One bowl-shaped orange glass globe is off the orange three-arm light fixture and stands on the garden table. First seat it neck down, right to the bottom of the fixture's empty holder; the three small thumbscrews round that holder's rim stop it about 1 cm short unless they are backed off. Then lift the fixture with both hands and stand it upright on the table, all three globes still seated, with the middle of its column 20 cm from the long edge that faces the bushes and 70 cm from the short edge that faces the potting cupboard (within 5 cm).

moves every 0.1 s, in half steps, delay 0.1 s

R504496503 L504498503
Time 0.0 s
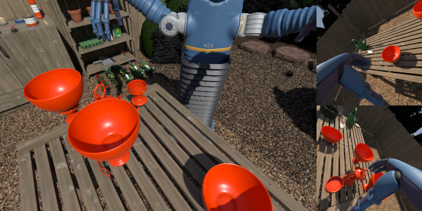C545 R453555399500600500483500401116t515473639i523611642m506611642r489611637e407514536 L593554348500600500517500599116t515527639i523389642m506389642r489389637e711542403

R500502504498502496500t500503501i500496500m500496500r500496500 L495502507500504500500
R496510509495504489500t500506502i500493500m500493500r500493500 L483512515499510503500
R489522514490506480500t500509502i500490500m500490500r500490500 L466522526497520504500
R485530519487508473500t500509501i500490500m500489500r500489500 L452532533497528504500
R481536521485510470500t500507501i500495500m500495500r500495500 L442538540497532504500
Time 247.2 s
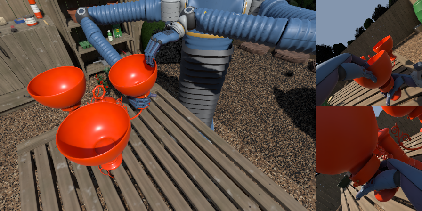C545 R480629384583501444444500417025t514506645i523550641m506543638r490556637e382575517 L485591402459588477563546563000t515463643i523450643m505451642r489443638e631559370

L501494506503482505500
L501494506503482505500e468502503
L498494510500480504500
L493494513497478504500
Rt499514501 L489496514496476502500i494528484r500510495
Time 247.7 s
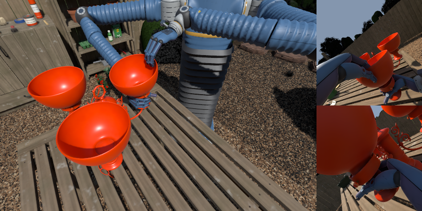C545 R480629385583501444444500417026t514506645i523550641m506543638r490555637e382574516 L484591403460587472550546573000t514463643i523450643m505450642r489441639e622559371

L488494513496476500500e435492508
Re501502493 L487496511497478499500e436492510
L487496511498476501500e438494511
L486494507496476502500e437492513
L487498509496478502500e438494515
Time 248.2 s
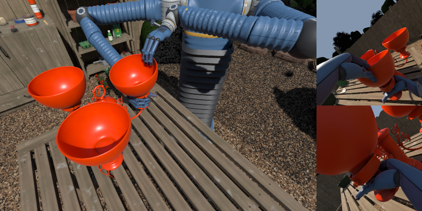C545 R480629385583501444444500417026t515505645i523550641m506543638r490555637e382574516 L481591405467587465537547580000t513463643i523451643m505450642r489440639e610557373

L491496504498486501500e461496511
Re500504496 Lt509454487i495525485e480504505
hold
L504498500
hold
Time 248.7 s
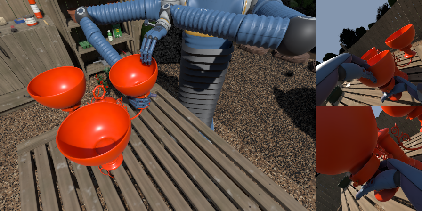C545 R480629385583501444444500417025t515506645i523551641m506543638r490555637e382574516 L479591406471587461530547583000t513464643i522451643m505450642r489440638e603556375

hold
hold
L505498502497500504500
L506500504494500505500
L509502504494502505500
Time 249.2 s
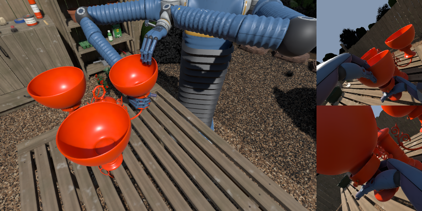C545 R480629384583501444444500417025t515506645i523551641m506543638r490555637e382574516 L479592406470587460530548583000t513463643i522451643m505450642r489440638e603556375

L510504506493502504500
L510504506493502504500
L508502507494502505500
hold
L504498503496500502500
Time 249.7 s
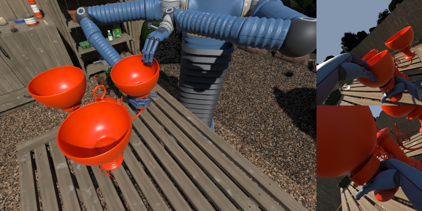C545 R480629385583501444444500417026t515506645i523550641m506543638r490555637e382574516 L480593407467584457530552580000t514463643i522451643m505450642r489441638e605557374

hold
hold
L511500504497504504500
L515504504494510505500
L520506504494514505500
